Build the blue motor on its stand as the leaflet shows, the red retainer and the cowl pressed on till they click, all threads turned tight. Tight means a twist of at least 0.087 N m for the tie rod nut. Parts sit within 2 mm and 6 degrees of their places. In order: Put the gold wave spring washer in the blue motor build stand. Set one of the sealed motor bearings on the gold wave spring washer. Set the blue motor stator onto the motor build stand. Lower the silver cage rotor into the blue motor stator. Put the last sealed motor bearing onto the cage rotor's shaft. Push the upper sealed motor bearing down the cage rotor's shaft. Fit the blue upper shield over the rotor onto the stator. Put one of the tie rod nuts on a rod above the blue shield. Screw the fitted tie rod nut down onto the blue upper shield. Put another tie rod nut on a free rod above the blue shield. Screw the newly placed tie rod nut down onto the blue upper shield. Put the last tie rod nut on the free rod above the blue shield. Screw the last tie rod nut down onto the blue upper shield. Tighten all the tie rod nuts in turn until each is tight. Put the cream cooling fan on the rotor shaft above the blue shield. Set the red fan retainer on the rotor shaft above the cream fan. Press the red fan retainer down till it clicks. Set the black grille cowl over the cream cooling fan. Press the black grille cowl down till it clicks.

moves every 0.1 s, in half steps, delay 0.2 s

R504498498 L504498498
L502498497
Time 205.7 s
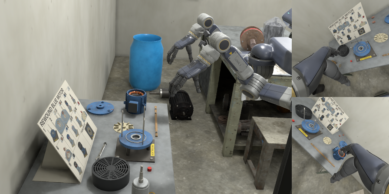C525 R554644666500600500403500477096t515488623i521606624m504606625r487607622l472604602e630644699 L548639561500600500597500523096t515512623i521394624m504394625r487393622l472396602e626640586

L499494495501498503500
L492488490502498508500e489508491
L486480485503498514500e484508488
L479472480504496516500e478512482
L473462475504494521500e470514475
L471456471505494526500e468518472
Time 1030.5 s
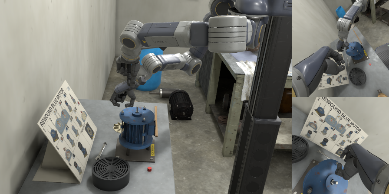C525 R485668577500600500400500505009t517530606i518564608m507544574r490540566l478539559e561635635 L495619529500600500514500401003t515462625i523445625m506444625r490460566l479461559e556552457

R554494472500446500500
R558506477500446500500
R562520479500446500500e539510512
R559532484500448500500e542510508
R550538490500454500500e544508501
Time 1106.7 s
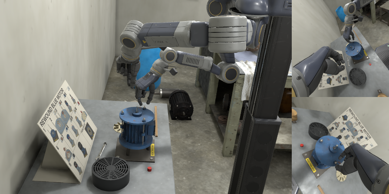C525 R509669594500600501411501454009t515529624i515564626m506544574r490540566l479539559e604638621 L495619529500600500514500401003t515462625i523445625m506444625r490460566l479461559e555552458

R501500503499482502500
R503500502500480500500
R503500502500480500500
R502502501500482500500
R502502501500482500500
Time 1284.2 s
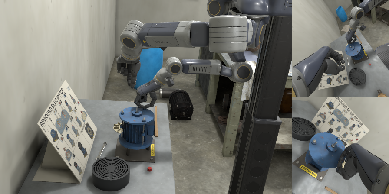C525 R509677593496600500401496491000t517535607i519555608m507545563r490543556l478542551e614632606 L496619530500600500514500401003t515462625i523445625m506444625r490460566l479461559e555552458

hold
hold
hold
hold
hold
hold
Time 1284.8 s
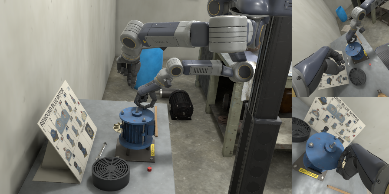C525 R509677593496600501400496504000t517535607i519555608m507545563r490543556l478542551e614631604 L496619529500600500514500401003t515462625i523445625m506444625r490460566l479461559e555552458

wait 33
Re498506515
Re495512532
Re494514538
R501504503500506500500e494510526
R502504504500522500500e496502500
R501504503500528500500
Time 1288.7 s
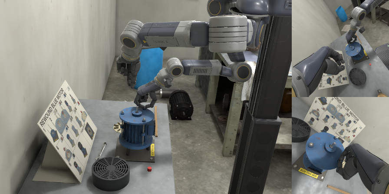C525 R509677593495600501400495504000t517535607i519555608m507545563r490543556l478542551e613633610 L496619529500600500514500401003t515462625i523445625m506444625r490460566l479461559e555552458

hold
R501504503499504502500
hold
hold
hold
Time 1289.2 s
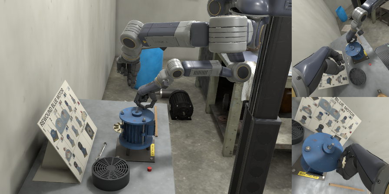C525 R509677594496600501402495517000t517535607i519555608m507545563r490543556l478542551e613633609 L496619529500600500514500401003t515462625i523445625m506444625r490460566l479461559e555552458

hold
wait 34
R501504503500512500500
R501504503500522500500
R501504503500516500500
R501504503500506500500
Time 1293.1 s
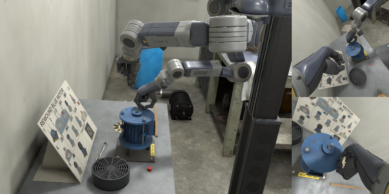C525 R509677594496600501403495523000t517535607i519555608m507545563r490543556l478542551e613633608 L496619530500600500514500401003t515462625i523445625m506444625r490460566l479461559e555552458

hold
hold
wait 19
Rt507526483i507475477
hold
hold
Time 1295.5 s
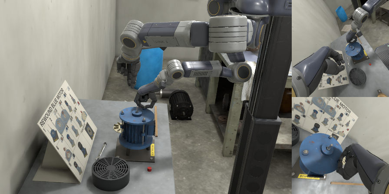C525 R509677594496600502404496527000t516535607i519555608m507545563r490543556l478542551e612632606 L496619529500600500514500401003t515462625i523445625m506444625r490460566l479461559e555552458

hold
hold
hold
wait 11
R501504503500510500500
R501504503500518500500e493500491
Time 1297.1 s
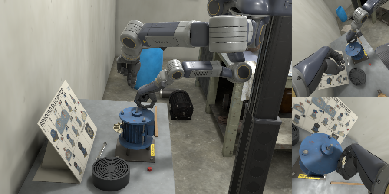C525 R509677594496600502404496528000t517535607i519555608m507545563r490543556l478542551e612632606 L496619530500600500514500401003t515462625i523445625m506444625r490460566l479461559e555552458

R501504503500514500500
hold
hold
hold
hold
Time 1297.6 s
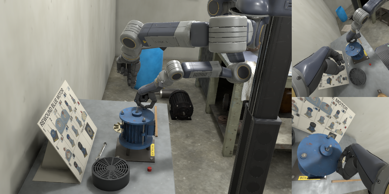C525 R509677594496600502407496536000t517535607i519555608m507545563r490543556l478542551e612632604 L496619529500600500514500401003t515462625i523445625m506444625r490460566l479461559e555552458

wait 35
R501504503499510502500
R501504503499518502500
R501504503500514500500
hold
hold
